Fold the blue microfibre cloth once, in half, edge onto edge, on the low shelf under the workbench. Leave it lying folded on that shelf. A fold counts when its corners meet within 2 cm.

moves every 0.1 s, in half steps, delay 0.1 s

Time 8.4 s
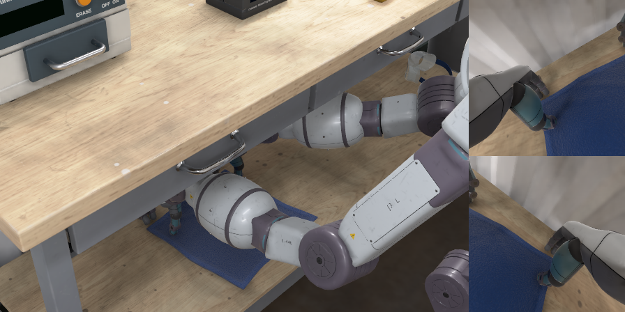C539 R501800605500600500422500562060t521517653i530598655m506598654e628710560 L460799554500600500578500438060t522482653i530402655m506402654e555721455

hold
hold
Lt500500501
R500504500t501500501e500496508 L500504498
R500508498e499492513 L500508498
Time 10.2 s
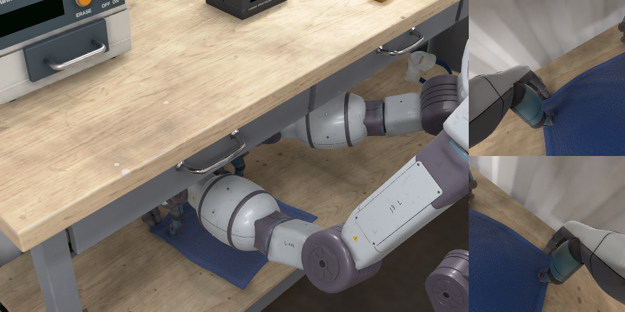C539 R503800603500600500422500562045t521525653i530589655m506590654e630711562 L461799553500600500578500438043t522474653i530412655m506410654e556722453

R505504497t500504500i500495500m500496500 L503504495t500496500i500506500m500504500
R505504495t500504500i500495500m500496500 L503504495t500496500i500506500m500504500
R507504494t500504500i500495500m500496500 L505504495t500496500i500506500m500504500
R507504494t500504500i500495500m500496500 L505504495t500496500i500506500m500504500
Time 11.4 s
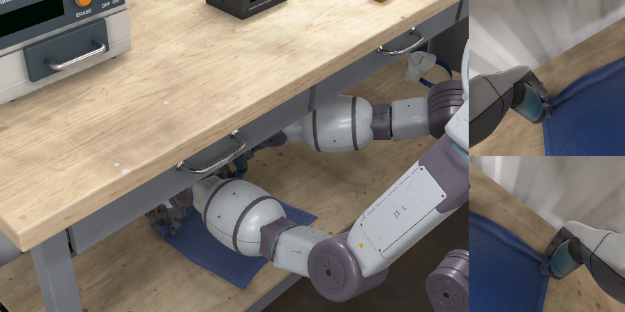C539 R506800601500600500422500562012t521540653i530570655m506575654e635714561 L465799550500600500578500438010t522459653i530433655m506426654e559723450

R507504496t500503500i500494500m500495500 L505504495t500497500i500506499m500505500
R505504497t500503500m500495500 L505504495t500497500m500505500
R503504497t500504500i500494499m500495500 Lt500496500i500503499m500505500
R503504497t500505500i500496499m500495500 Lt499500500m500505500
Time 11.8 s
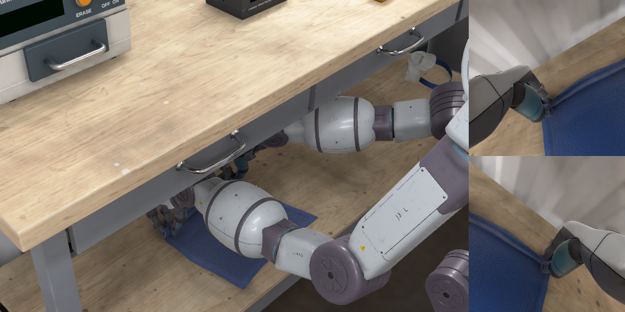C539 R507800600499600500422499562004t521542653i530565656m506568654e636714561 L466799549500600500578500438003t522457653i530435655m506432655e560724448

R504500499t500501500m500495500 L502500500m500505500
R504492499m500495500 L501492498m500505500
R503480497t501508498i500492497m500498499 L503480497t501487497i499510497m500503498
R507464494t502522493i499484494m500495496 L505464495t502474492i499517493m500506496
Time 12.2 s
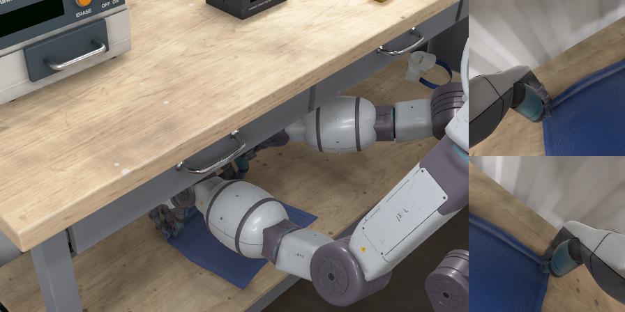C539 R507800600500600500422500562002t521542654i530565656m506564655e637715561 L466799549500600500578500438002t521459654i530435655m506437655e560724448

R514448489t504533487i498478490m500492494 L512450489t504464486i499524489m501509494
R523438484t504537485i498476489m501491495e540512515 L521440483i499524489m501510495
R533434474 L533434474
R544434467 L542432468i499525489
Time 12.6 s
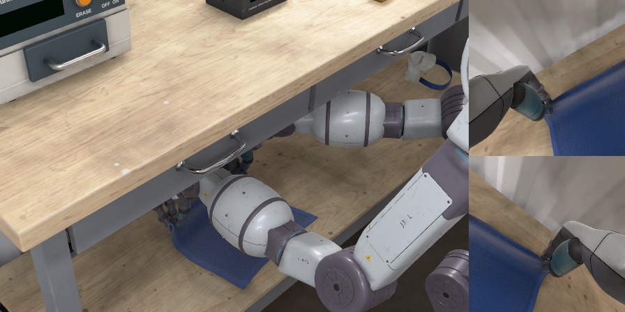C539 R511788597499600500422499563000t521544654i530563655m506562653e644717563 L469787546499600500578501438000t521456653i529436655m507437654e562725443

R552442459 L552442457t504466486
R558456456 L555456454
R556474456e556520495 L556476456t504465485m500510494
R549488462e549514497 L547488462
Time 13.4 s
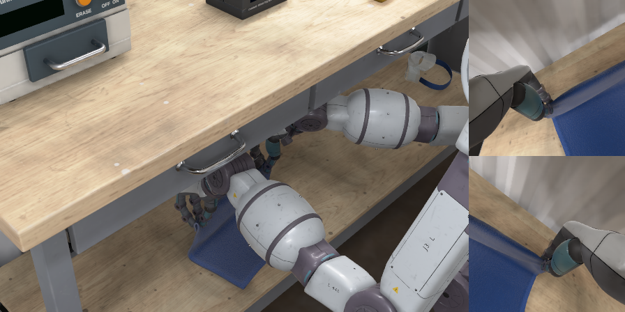C539 R527776584499600500422499562000t521544654i530563655m507563653e663724562 L485775534499600500578501438000t522456654i530437655m505439654e573729424

hold
hold
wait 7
R535510473511500512500 L531512476509500512500
R568524447520500524500 L561524451520500526500
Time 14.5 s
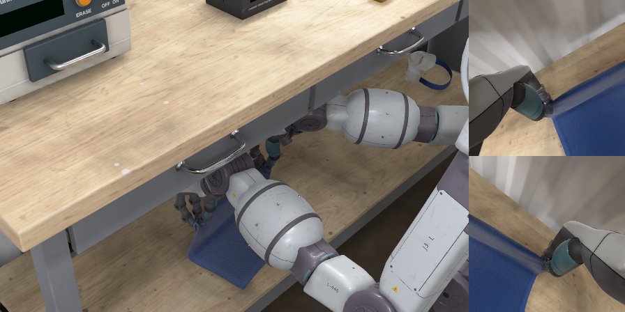C539 R527776584500600500422500562000t521544654i530563655m507563653e663724562 L485775534500600500578500438000t522456654i530437655m505439654e573728425

R583540434526500531500 L578540439526500533500
R571546444527500535500e622532423 L569548445526500533500
R564562450526500533500e608524415 L562562451526500531500
R555558454526500533500e588520404 L556558456526500533500t504466486m501509495
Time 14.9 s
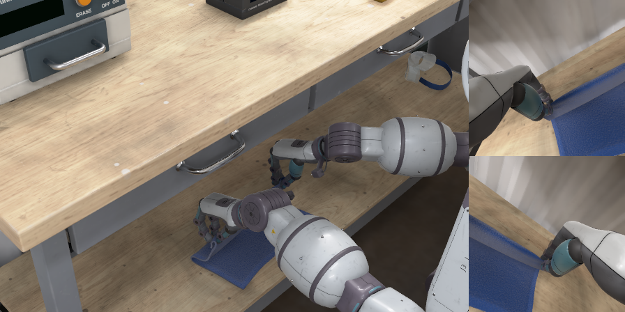C539 R540783574480597516425475561000t521544654i530564655m507563654e686731549 L497782524480597516576525440000t522456653i530437655m505439654e596731408

R547550462526500531500t503526490i499484493m500496497e567514407 L547550462524498531500t503474490i498516493m501504497
R540546468523500528500t501509497i500499498m499505500e550508425 L542546470521498528500t501491497i499501498m501494500
R527534475517498521500t501497500i500510500m499511501 L530532479517500521500t500503500i500490500m501487501
R513518487t501495500i500513500m500511501 L516518488509500512500t501505500i502486500m500488501
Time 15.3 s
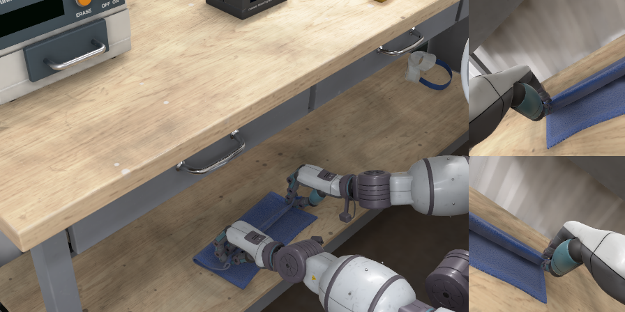C539 R549792567460586531433449554000t521546653i530566656m506565653e701734532 L506792517461586531568550447000t521454653i529434655m506436654e623731407

R503504497t501493501i500509499m500509501 Lt500507501i501491499m500491501
Rt500497500i500503499m500503500 Lt500504500i500497499m500497500
Lt500501500i500501500
Ri500498500m500499500 Li500502500m500501500
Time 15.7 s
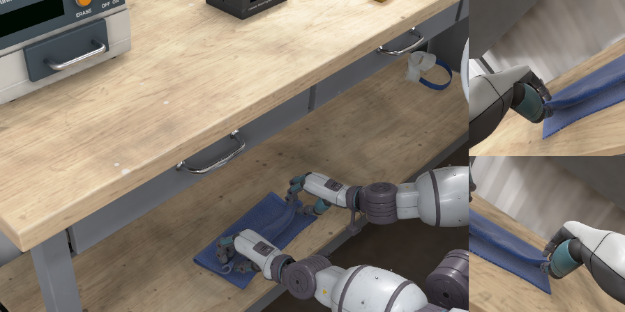C539 R551794566456583534435444552016t522540653i530577654m506577655e703734529 L508793516456583535565556449016t521460653i530423654m506423655e628731409

Rm500499500 Lm500501500
hold
R502498500497500495500t500496500i500504500m500504500 L501498498497500495500t500504500i500496500m500496500
R505496497489500486500t500492500i500508500m500508500 L505496495488500484500t500507500i500492500m500493500
R509494494482500477500t500490500i500511500m500510500 L508494492480500476500t500510500i500490500m500490500
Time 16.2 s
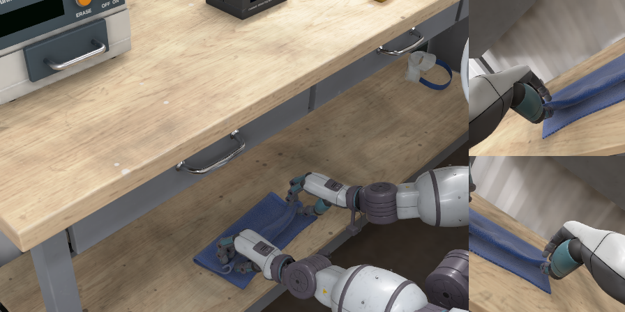C539 R551794565457584534434446552016t522540653i530576654m506576654e703734529 L508794516457584534566555448016t521461653i530424654m506423654e628731409

R514494489477500470500t500489500i500511500m500511500 L514494491477500470500t500511500i500489500m500489500
R519494483474500467500t500489500i500511500m500511500 L521494485474500467500t500511500i500489500m500489500
R526494478474500467500t500489500i500511500m500511500 L526492478474502467500t500511500i500489500m500489500
R533486476474500469500t500490500i500509500m500509500e493492543 L533484474476502469500t500510500i500491500m500491500
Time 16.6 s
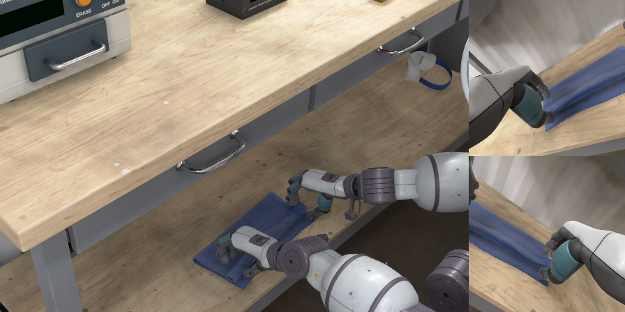C539 R554794563472593522427464558040t521528653i530588654m506589654e702733537 L511793514472593522574536443039t521472653i530412655m506412654e616729400

R540474468476500469500e498492535 L538472471476500469500
R543456465480500474500e503494524 L544456467480500474500
R545442463485500481500 L545442465485500481500
R545434465491500488500 L545434463491500490500e500480457
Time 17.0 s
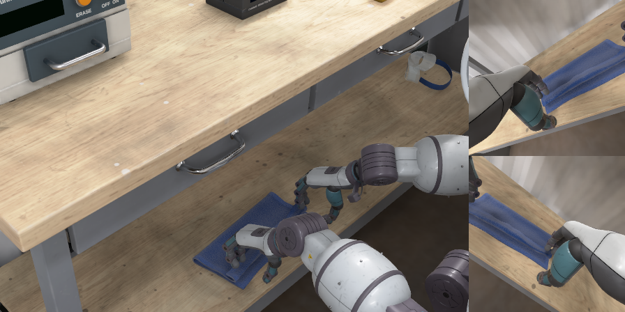C539 R563789555495600504422493562061t521517653i530599654m506599655e702732543 L520788506495600504579506438061t521483653i530401655m506401655e608726393

R544430467 L543430465497500495500
R539438473 L536436471
R528452479 L526450480
R516470488 L515470486
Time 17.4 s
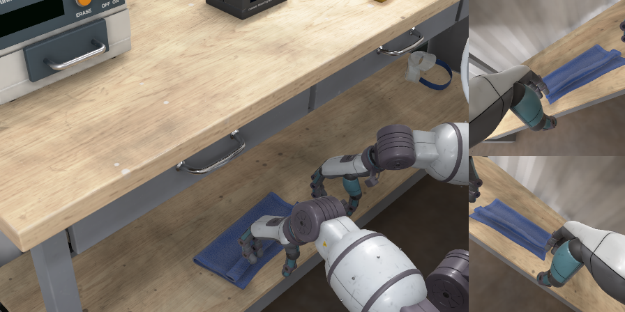C539 R572775548500600500421500562062t521517653i530599654m506599655e708731542 L530774499500600500579500438062t521483653i530401655m506401655e610722384

R505486497
hold
hold
R500500500
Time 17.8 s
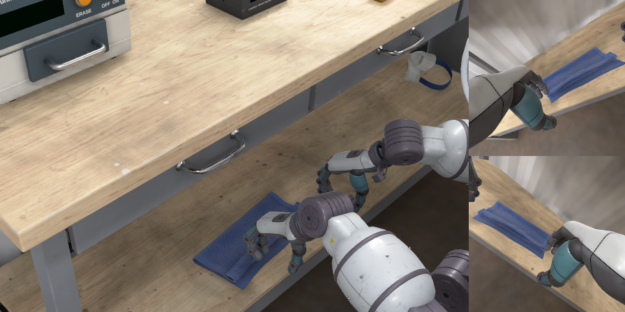C539 R574771547500600500422500562062t521517653i530599654m506599655e710731542 L532770497500600500579500438062t521483653i530401655m506401655e611721382

R493498506t500505500i500497500m500496500e492500510 L493498506t500494500i500503500m500504500
R477496516t500509500i500493500m500493500e477500516 L482494519t500491500i500507500m500507500
R459494528t500511500i500490500m500490500e459502518 L466494532t500489500i500510500m500510500
R447496535t500511500i500489500m500490500e447504518 L453494544t500489500i500511500m500510500
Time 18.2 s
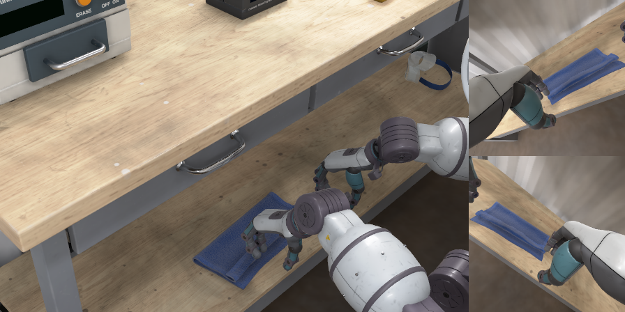C539 R571771549500600500422500562050t521523653i530594654m506594655e707731543 L529770499500600500579500438050t521477653i530406655m506406655e609722384

R440498541t500509500i500489500m500490500e441502520 L447498547t500490500i500511500m500511500
R438502541t500509500i500490500m500489500e441500520 L446500550t500491500i500511500m500511500
R438504541t500509500i500493500m500493500e441498518 L446506551t500491500i500505500m500505500
R440510541t500503500i500495500m500495500e442498517 L448510551t500497500i500505500m500505500
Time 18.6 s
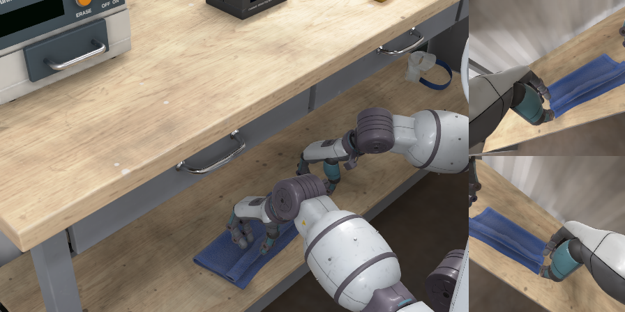C539 R559771557501600500422500562025t522535653i530580655m506580655e695731547 L518770509500600500579500438024t521464653i530420655m506420655e599726394

R440516543t500503500i500496500m500496500e444496517 L450516549t500497500i500504500m500504500
R440520541i500498500m500499500e446496517 L449522547t500497499i500503499m500502499
R443526538t501512497i500493498m500496498e450494514 L451528546t501487496i499508497m500504498
R447534535t500502500i500499500m500499500e453494509 L455536543t500501500i499500500m500501500
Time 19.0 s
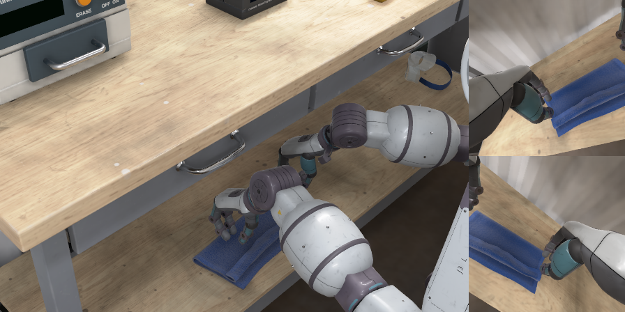C539 R546774566501600500422501562016t522539653i530576655m506576655e683730551 L508774520500600500579499438014t521459653i530425654m506424654e590729405

R454542533t500504499i500497499m500498499e458494506 L462540538t500495499i500503500m500502500
R461546526t501510497i500493498m500496499e466496502 L470544530t501490497i500507498m500504499
R473546517t499497501i500502501m500500501e477498499 L478544520500502502500t502484495i500511497m500506498
R484538510t499494502m500502501e487500497 L486538511t499507503i500495502m500498501
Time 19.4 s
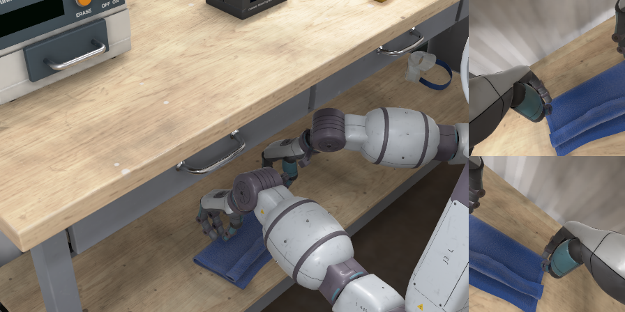C539 R537783572501600500422501562001t523549651i530569653m506573653e673729552 L500782527501600500579499438000t522449650i529432652m506428653e584730415

R493526506e493500497 L493524506t499512504
L499512502
R500504500
hold
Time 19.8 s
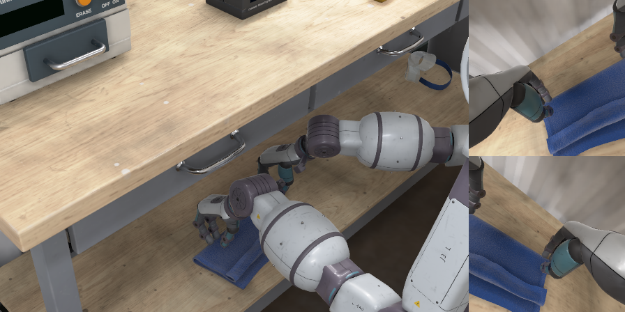C539 R535788573500600500422500562013t521541653i530575655m506575654e671729552 L499787528500600500578500438013t521459653i530425655m506425654e583730417

hold
R502520500 L500520500
R502540500 L501540498
R503548497 L505548497
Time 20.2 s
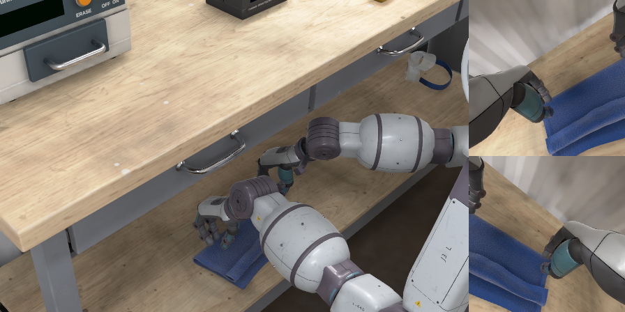C539 R535790573500600500422500562013t521541653i530575655m506575654e671729552 L499790528500600500578500438014t521459653i530425655m506425654e583730417

R505536495 L507536494
R517520486 L516520488
R528508479 L526510478
R533504474e535506492 L533504474
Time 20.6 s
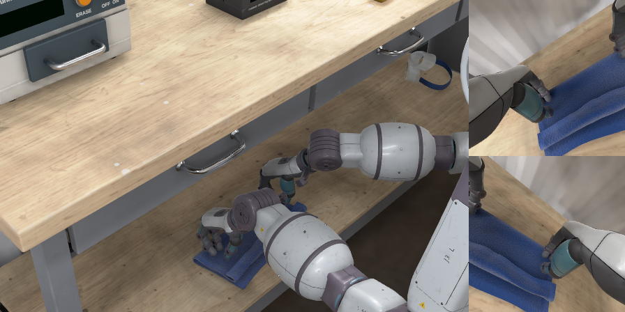C539 R538797571500600500422500562013t521541653i530575655m506575654e672730549 L501796526500600500578500438014t521459653i530425655m506425654e586731417

R533502474 L533500474
R533500474 L531500474
R533500474 L533500474
R533500474 L535500473
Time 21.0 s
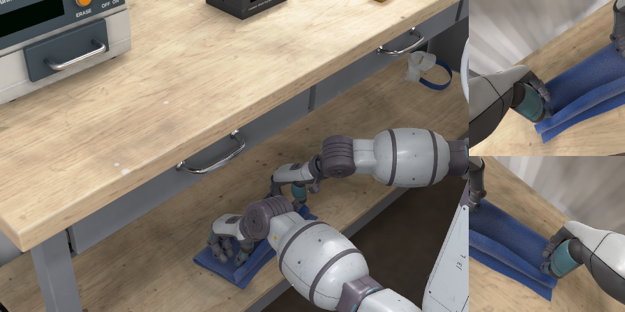C539 R545797565500600500422500562013t521541653i530575655m506575654e680731547 L508796521500600500578500438014t521459653i530425655m506425654e592731411

R533502474 L533500474
R533502474 L533502474
R533500474t500498500i500501500m500501500e533502492 L531500474i500499500m500499500
R533492474t500495500i500505500m500504500e534502494 L533492474t500504500i500496500m500495500
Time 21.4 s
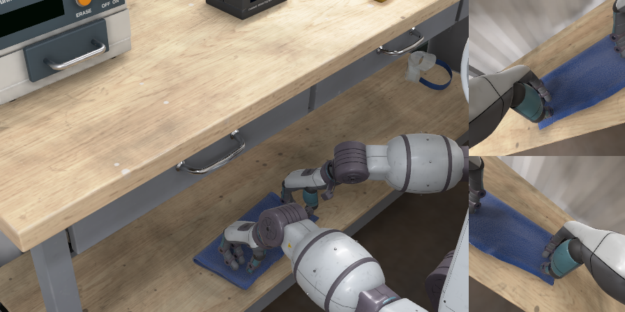C539 R552797560500600500422500562014t521541653i530575655m506575654e687733544 L515796515500600500578500438014t521459653i530425655m506425654e598730405

R535484473t500492500i500508500m500508500e535500492 L534484471t500508500i500492500m500492500
R538468469t500490500i500510500m500510500e539500489 L538468469t500510500i500490500m500490500
R545454463t500489500i500511500m500511500e544500488 L545454463t500511500i500489500m500490500
R549440462t500489500i500511500m500511500e547498489 L549440462t500511500i500489500m500489500
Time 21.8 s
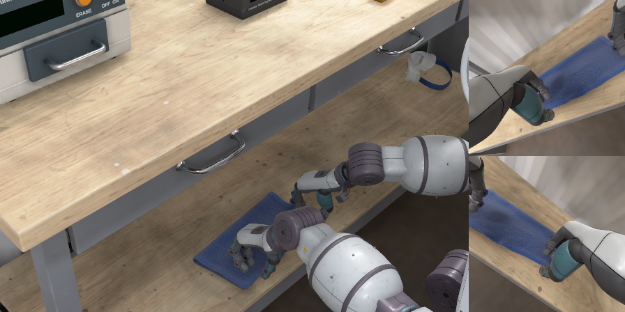C539 R559792554500600500422500562033t521531653i530585655m506585654e695733542 L523791509500600500578500438032t521468654i530416655m506415654e604728397

R549430464t500489500i500511500m500511500e545498490 L549430464t500511500i500489500m500489500
R542426468t500491500i500508500m500508500e537496491 L544426467t500509500i500492500m500491500
R538432471e529498493 L538432469m500495500
R530446477e519498494 L528446477
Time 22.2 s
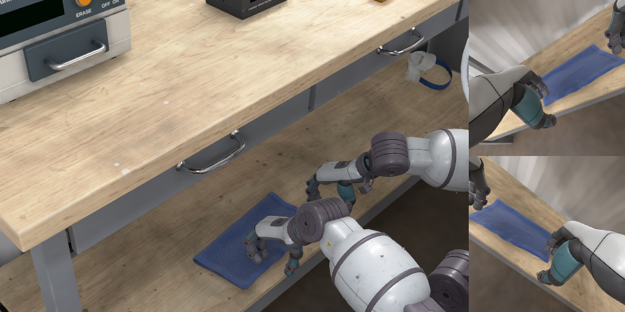C539 R569778546499600500422499562058t521519653i530597655m506598654e704732540 L532777501499600500578501438057t521481654i530403655m506402654e611724387

R520464481e513500495 L521466483
R508482492e503500497 L510484491
L503496497
hold
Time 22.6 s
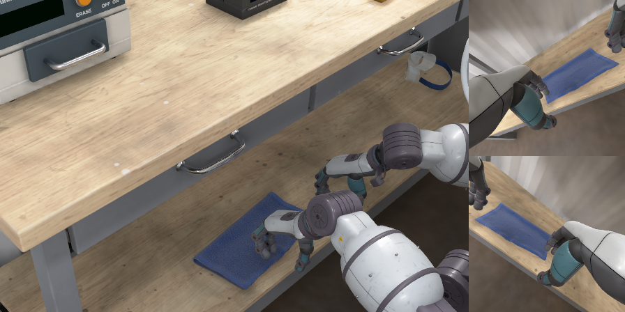C539 R573771543500600500422500562060t521518653i530598655m506598654e708732538 L536770498500600500578500438060t521482654i530402655m506401654e614722382

R500500500
hold
hold
hold
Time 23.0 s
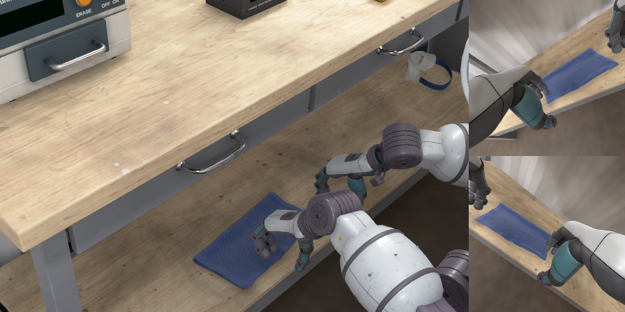C539 R573771543500600500422500562060t521518653i530598655m506598654e708732538 L536770498500600500578500438060t521482654i530402655m506401654e614722383

hold
hold
hold
hold
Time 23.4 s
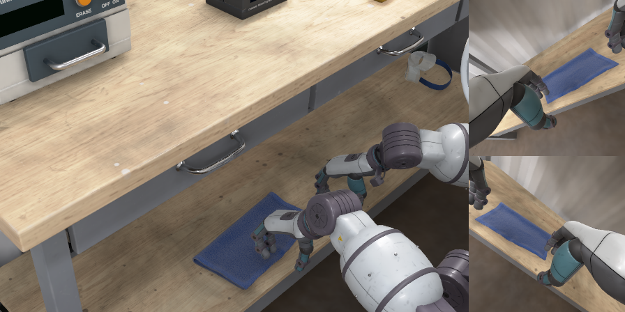C539 R573771543500600500422500562060t521518653i530598655m506598654e708732538 L536770498500600500578500438060t521482654i530402655m506401654e614722383

done
